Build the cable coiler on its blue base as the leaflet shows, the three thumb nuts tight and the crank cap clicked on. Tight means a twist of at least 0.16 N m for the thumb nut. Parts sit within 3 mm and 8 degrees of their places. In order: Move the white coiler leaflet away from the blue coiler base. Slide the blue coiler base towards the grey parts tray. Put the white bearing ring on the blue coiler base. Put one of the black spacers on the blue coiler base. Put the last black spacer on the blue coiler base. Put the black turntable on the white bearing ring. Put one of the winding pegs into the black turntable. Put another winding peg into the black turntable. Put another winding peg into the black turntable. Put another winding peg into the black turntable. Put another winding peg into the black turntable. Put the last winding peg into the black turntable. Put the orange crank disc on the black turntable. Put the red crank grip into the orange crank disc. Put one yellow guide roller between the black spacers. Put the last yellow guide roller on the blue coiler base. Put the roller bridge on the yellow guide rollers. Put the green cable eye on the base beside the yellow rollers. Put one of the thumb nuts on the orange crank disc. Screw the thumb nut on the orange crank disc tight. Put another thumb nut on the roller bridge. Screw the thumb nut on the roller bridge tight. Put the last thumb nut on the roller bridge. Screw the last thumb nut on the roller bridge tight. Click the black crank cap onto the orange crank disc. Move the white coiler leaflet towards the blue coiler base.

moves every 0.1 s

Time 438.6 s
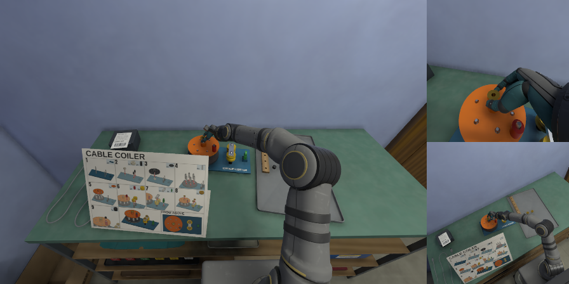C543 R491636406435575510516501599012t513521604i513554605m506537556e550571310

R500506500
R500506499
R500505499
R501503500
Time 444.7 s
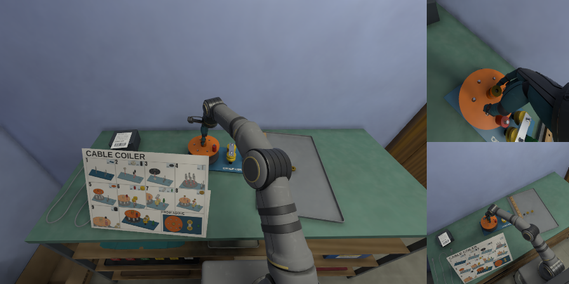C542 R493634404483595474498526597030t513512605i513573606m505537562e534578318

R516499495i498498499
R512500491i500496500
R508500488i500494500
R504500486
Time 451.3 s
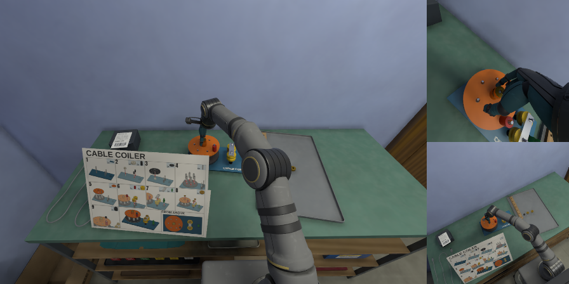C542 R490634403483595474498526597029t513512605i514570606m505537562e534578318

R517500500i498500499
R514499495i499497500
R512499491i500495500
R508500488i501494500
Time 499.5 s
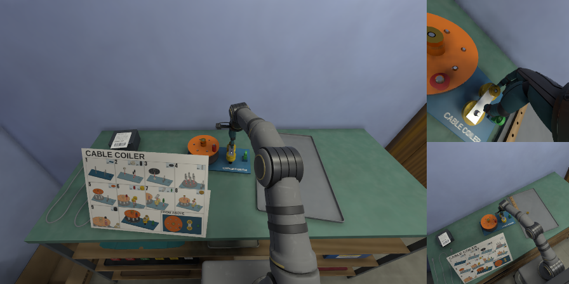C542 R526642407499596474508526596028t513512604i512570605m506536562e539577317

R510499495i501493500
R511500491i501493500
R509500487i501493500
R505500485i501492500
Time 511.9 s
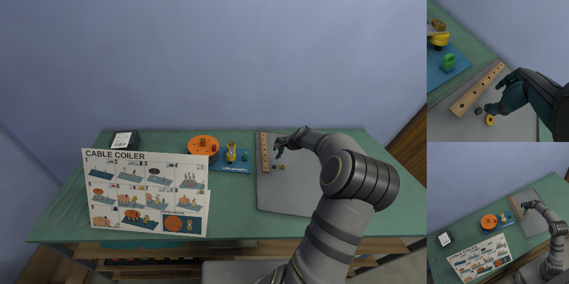C542 R575645394488599500506501600025t513513605i513565605m506536562e567564299

R551525484501488504500
R535522489501489504500
R521517493500492503500
R509510497500495502500
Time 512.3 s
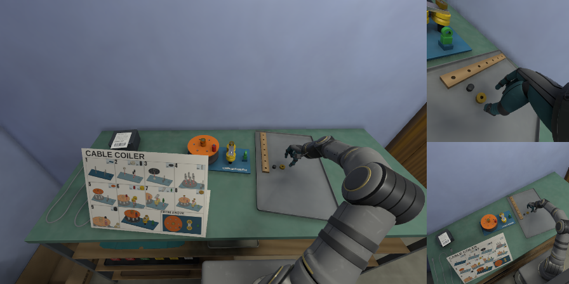C542 R590653389483599499492500600025t513513605i513565605m506536562e579572298

hold
hold
hold
R500500500
R499502501
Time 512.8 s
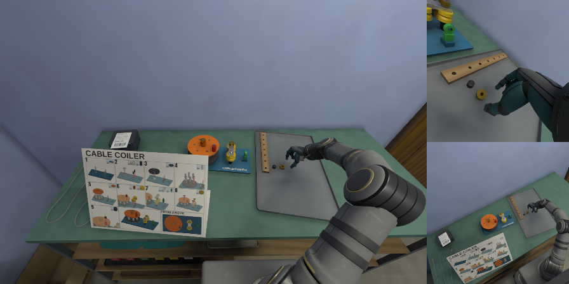C542 R591654388483598498490500600025t513513605i513565605m506536562e581573298

R497505501
R493511503
R490517504
R488521505
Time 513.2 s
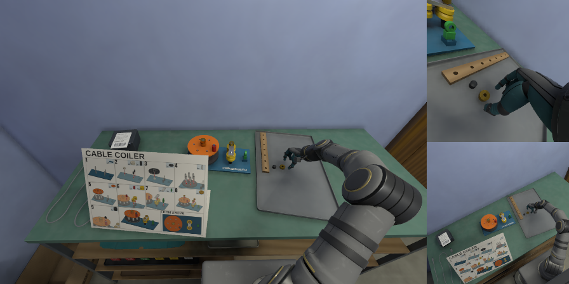C542 R589657389483598498490500600025t513513605i513565605m506536562e581574299

R489523504
R492520503
R495515501
R498509501
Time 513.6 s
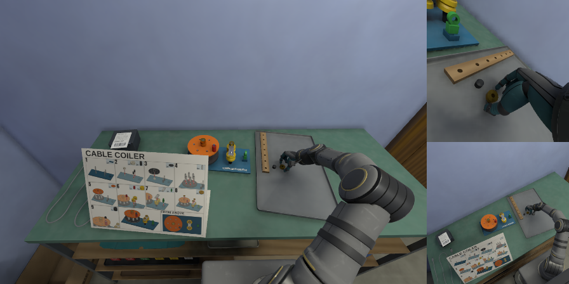C542 R587663390483598498490500600025t513513605i513565605m506536562e581577301

hold
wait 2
Rt500503500i500497500
Rt500505500i500495500
Rt500505500i500495500
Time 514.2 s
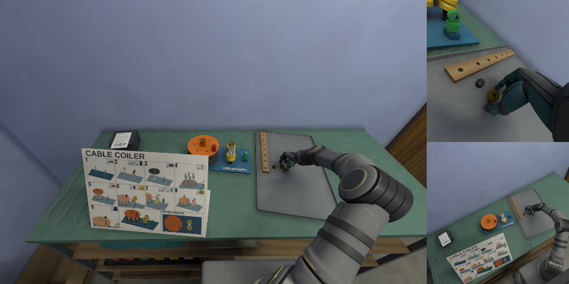C542 R587664390483598498490500600022t513515605i513562605m506536562e582577301

Rt500505500i500495500
Rt500505500i500494500
Rt500505500i500494500
Rt500505500i500494500
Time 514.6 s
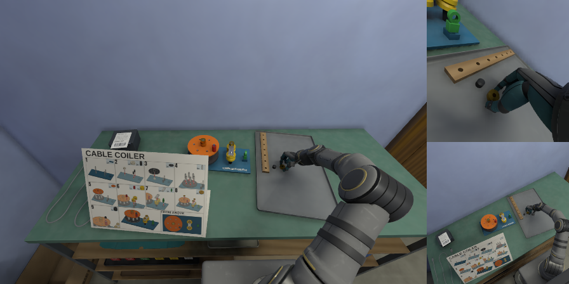C542 R587664390483598498490500600014t513519605i513556606m506536562e582577301

Rt500501500i500498500
Rt500505499i501495499
Rt500510497i501491497m500500498
R500500500t501513496i502489496m500500497
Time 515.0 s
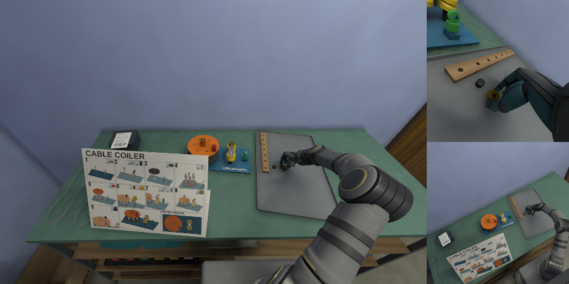C542 R587664390483598498490500600013t513520605i513555606m506536562e582577301

R500495500t501512497
R499489500500499500500t501512497i502488497m500500497
R493479501500497500500m500500497
R484470502500495500500
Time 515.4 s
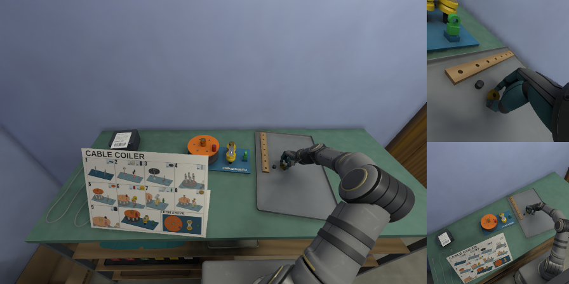C542 R586662390483598498489500599011t512521604i513554606m506536558e581576300

R470464504500494500500m500500497
R456463505500493500500
R446465506500493500500
R440467506500494500500m500500498
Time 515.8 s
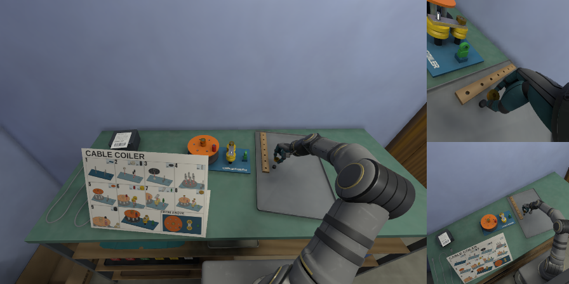C542 R575651391483598497483500598011t512521604i513554606m506536555e575570299

R438469507500494500500
R436472507500494500500
R435474507500494500500t502512497m500501499
R434477507500494500500
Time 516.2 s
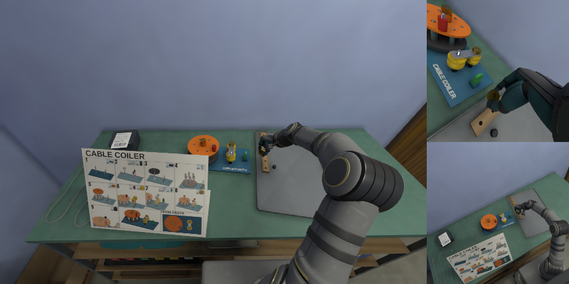C542 R558643393483599496477500597011t512521604i513554606m506536554e566564299

R433481507500494500500
R434485507500494501500
R439492507500493501500
R447499505500493501500
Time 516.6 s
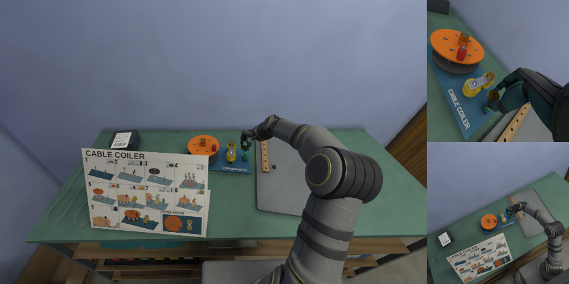C542 R535637396484598495470500595011t512522604i513554606m506537553e558562301

R462506504500494500500
R476509503500495500500
R488508501
Rt503512497
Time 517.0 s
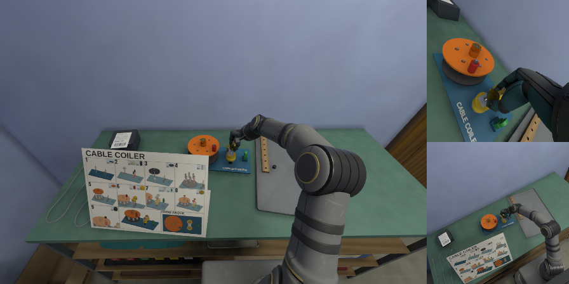C542 R526638397484598494465500594011t512522604i513554606m506537553e555564304

hold
hold
hold
hold
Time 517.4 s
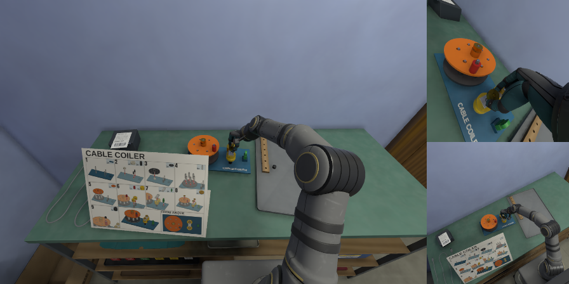C542 R525639397484598493464500593011t514521604i513554606m506537553e555564304

R501500501502500501500
R501501501504500502500
R501502501
R501503501
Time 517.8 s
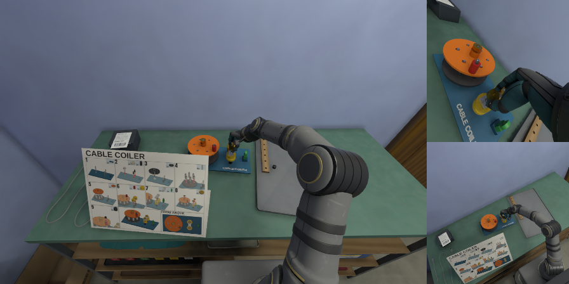C542 R525640397482598496464497593011t514521604i513554606m506537553e556564304

R500503500
R500503500
R500504500
R501505500
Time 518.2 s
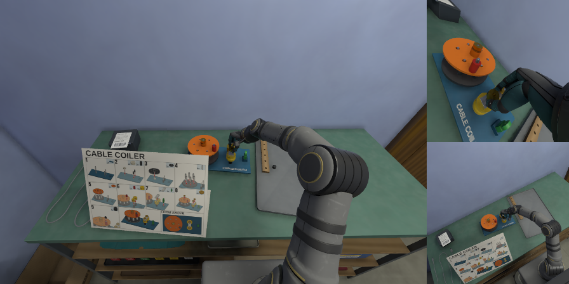C542 R525641397482598497464496593011t514521604i513554606m506537553e557565304

R501506500
R501506500
R500506500
hold
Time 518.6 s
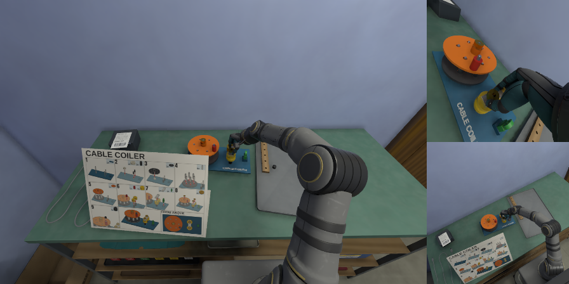C542 R525643397482598497464496593011t514521604i513554606m506537553e557565305

R500503500
hold
hold
Rt501511498i501488496
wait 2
Rt501506499i501494499
Rt500501500i501500500
Rt500499500i500501500
Rt500498500i500502500
Rt500498500i500502500
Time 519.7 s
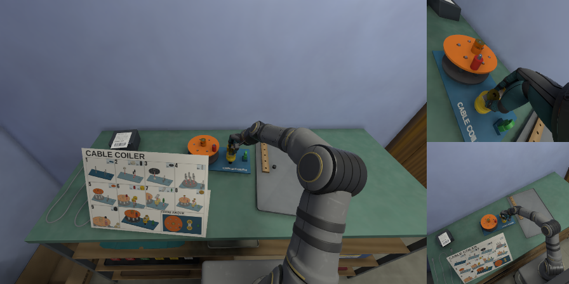C542 R525644397482598497464496593014t514520605i513555606m506537553e557566305

Rt500497500i500503500
Rt500492500i500509500m500499503
Ri500510500m500500505
Rt499495500m499500506
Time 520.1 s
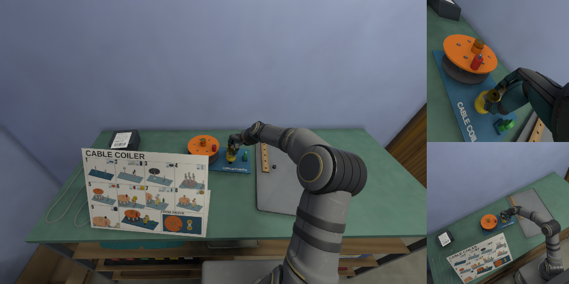C542 R525644397482598497464496593024t514513605i513563606m506537555e557566305

Rm499500505
Rm500500505
hold
Rm500500502
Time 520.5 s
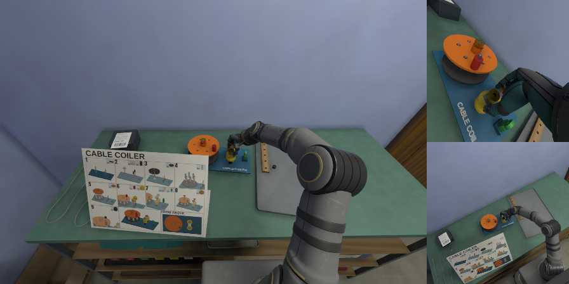C542 R525644397482598497464496593028t513511605i513567606m506537562e557566305

hold
R500499500499499499500
R500499500498498498500
R500498500497495495500
R500498499494492492500
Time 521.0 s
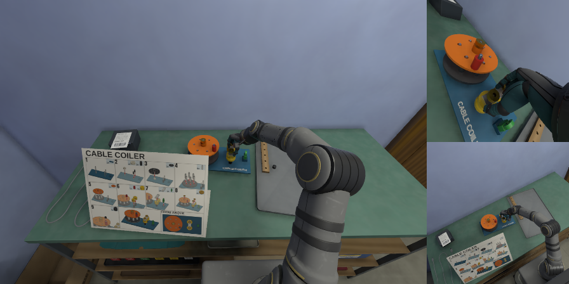C542 R525644397484599495462499593028t513511605i513567606m505537562e557566306

R500497499492489489500
R499496499491487486500
R499496499491486484500
R499496499492486484500
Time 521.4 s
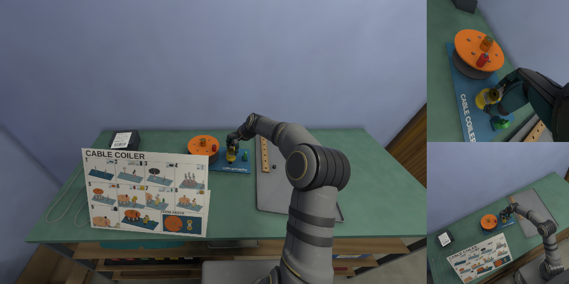C542 R525643396498599485451512587028t513511605i513567606m505537562e552568309

R499496499493488486500
R500497499495490489500
R500498499496493493500
R500499499498496496500
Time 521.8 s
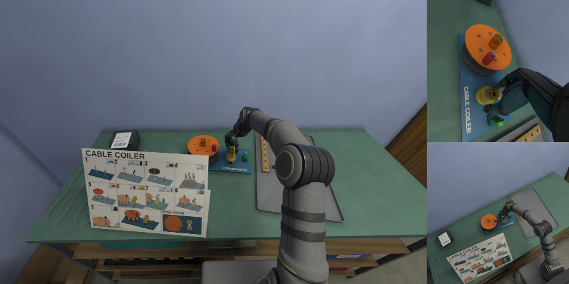C542 R525642396513597480444524579028t513511605i513567606m505537562e549570312

hold
hold
hold
R507499499
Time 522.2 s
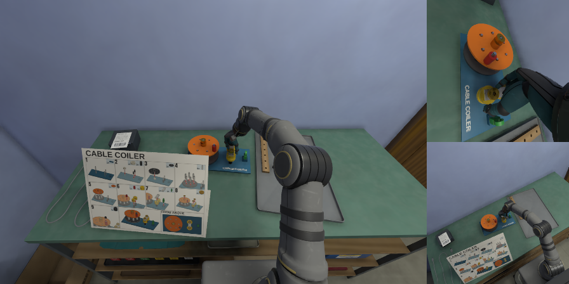C542 R525642396515597479443526578028t513511605i513567606m505537562e548570312

R514498497
R518498496
R518499495
R515500493i500497500
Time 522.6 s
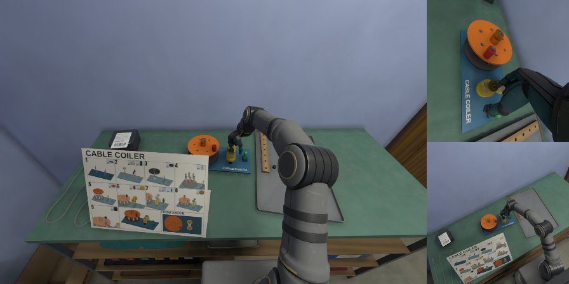C542 R530641395515597479443526578030t513511605i513571606m505537562e550569311

R513500490
R509500487499500499500i500494499
R504500485i501494499
R499500484i501494499
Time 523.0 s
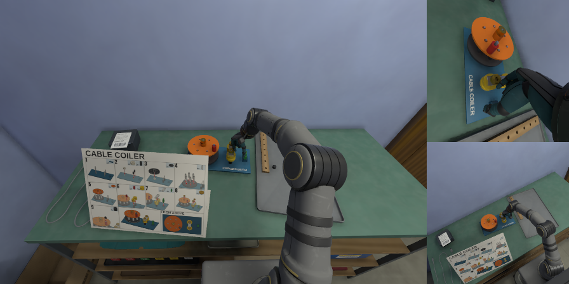C542 R533641392515597479444526578028t513511605i512568605m505537562e551567308

R494500485500500500500
R489500488i501497500
R486501492
R484501496i501501501
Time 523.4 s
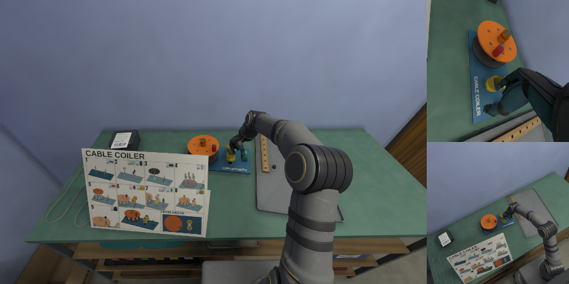C542 R531641388515597479444526579025t513511605i512562604m505537562e550564306

R484500501i501503501
R485500506i501505501
R488500510i501507501
R491500513i500508501
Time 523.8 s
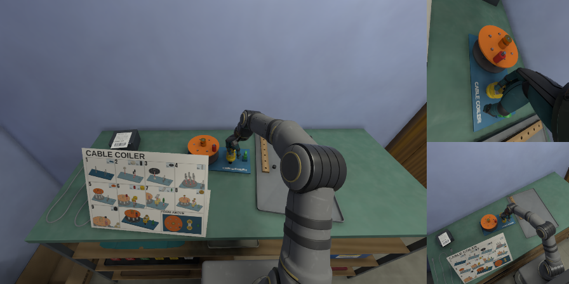C542 R526641389515597479444526578024t513512605i514560605m505537562e549565307

R496500515i499509501
R502500516i499509500
R507500516i498509500
R512500514i498508500
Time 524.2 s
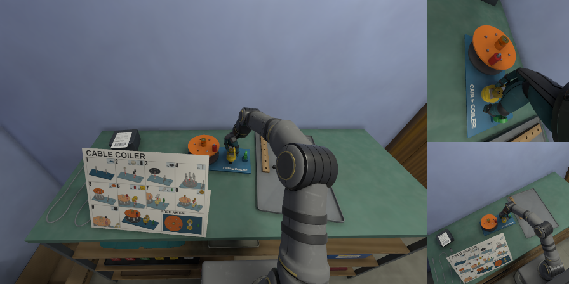C542 R526641393515596479443526578029t513512605i514571606m505537562e549568310

R515500510
R516500504i498499499
R515500499i499496500
R513500495i499494500
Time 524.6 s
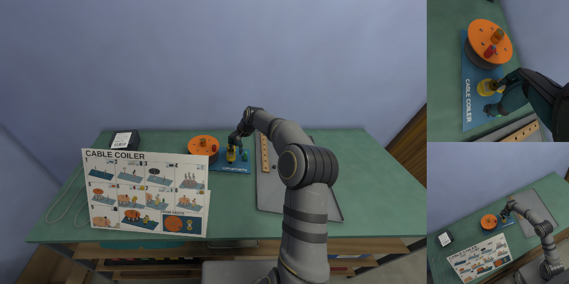C542 R530641395515597479443526578030t513511605i512572605m505537562e550569311

R511500491i500494500
R508500488i500494500
R504500486i501494500
R499501485
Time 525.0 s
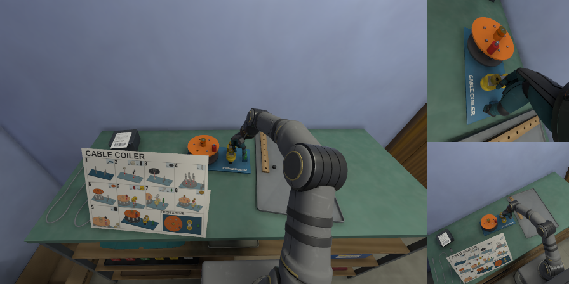C542 R533642391515597479444526579027t513511605i512567605m505537562e551567308

R495500486
R490500488i502498500
R486500491
R484500496i502501500
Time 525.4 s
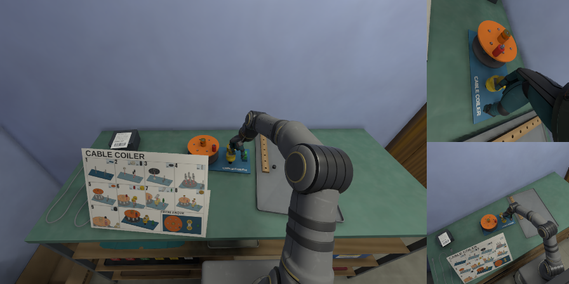C542 R530641388515597479444526579025t513511605i513562605m505537562e551564305

R484500501i501503500
R485501506i500505500
R488500510i500506500
R493500513i499507500
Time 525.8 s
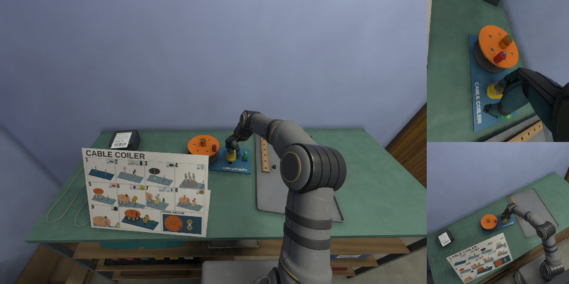C542 R526642389515597479443526578025t513512605i514562605m505537562e549565307

R497500516i499508500
R502500516i498507500
R507500516i498507500
R512500513
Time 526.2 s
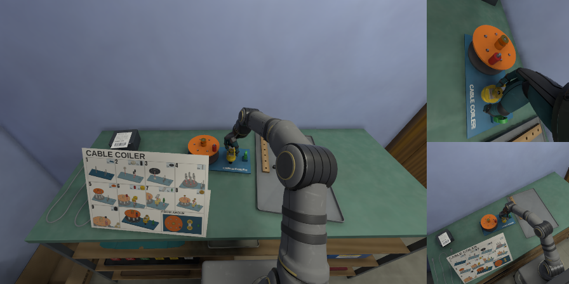C542 R526641393515596479443526578029t513512605i514571605m505537562e549568310

R515500509i498501500
R517500504
R516500499i499497501
R514500494
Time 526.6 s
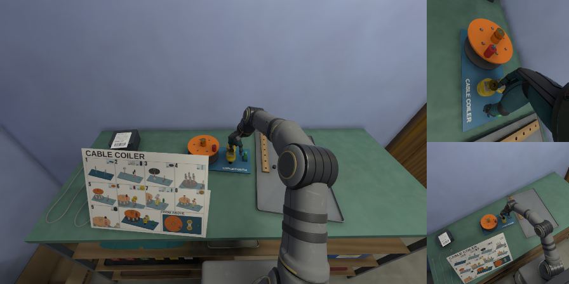C542 R530642395515597479443526578030t513512605i512571605m505537562e550569311

R511500491i500496500
R508500488i500495500
R504500486i501495500
R499500485i501496500
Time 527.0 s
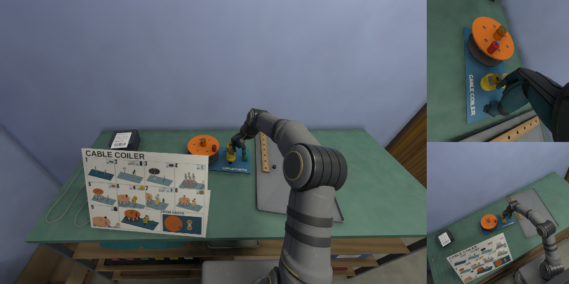C542 R533642391515597479444526579028t513511605i511568606m505537562e551567308

R495500486
R489500488i502497500
R486500491i502499500
R484500496
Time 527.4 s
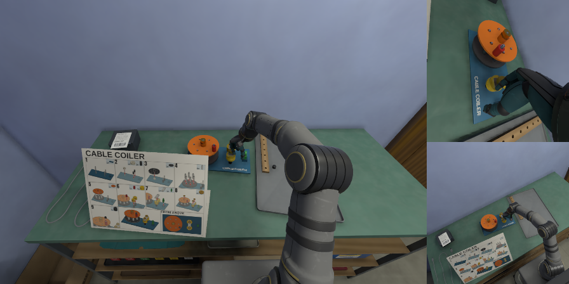C542 R530642388515597479444526579025t513511605i513562605m505537562e550564306

R484500501i501503500
R485501506i501505500
R487501510i501506500
R491500514i500508501
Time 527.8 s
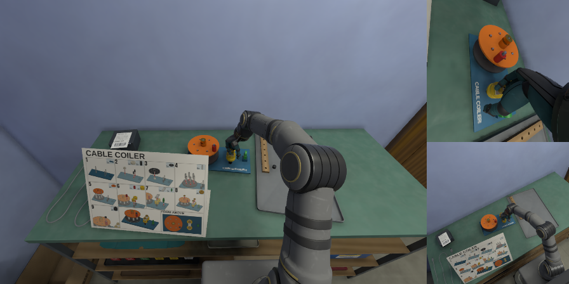C542 R526642389515597479444526578025t513512605i514561605m505537562e549565307

R496500516i499509501
R502500516i499509500
R506500515
R508500511i498505500
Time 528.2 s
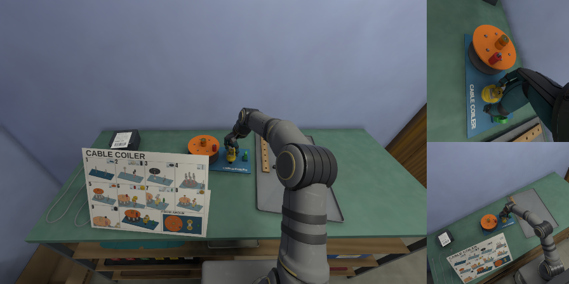C542 R525642393515596479443526578029t513512605i515570605m505537562e549568310

Ri498502500
Ri498499500
Ri499497500
Ri499496500
Ri500496500
Ri500495500
R502500501i500495500
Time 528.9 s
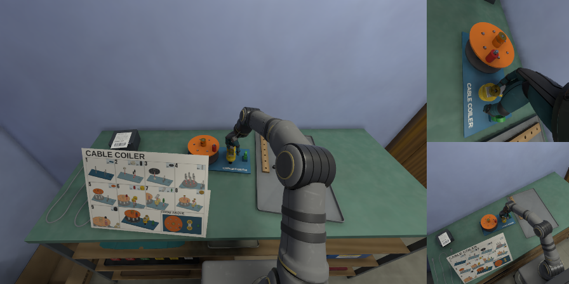C542 R526642394515597479444526578029t513511605i512571605m505537562e549569311

R505500502i500494500
R509500503
R513500501i501494500
R516500498i501493500
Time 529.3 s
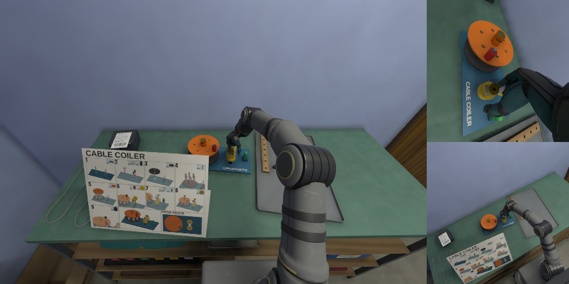C542 R528642395515597479444526578029t513511605i512569605m505537562e549569311

R515500494
R512500490i501492499
R508500487
R503500485
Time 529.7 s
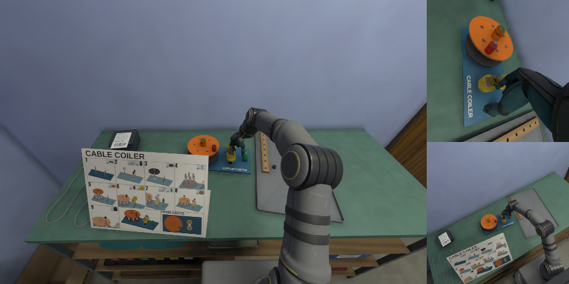C542 R532642393515597479444526579027t513511605i512565605m505537562e551568309

R499500484
R494500485i501500500
R490501488
R486501492i500502501
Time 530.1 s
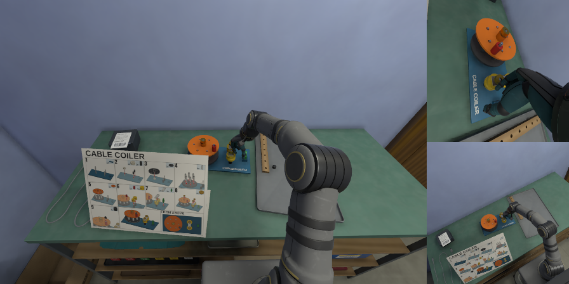C542 R531642389515597479444526579025t513511605i513561604m505537562e551565306

R484500497i500504501
R485500501i500506501
R486500506i500507501
R488500510i500508501
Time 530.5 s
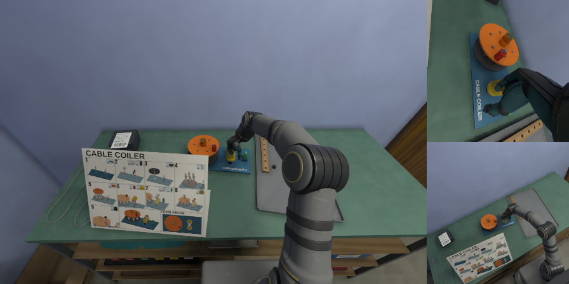C542 R527642388515597479444526578024t513512605i513561605m505537562e549564306

R492500514i499509501
R497500516i499510500
R503500516i499509500
R508500515i498508499
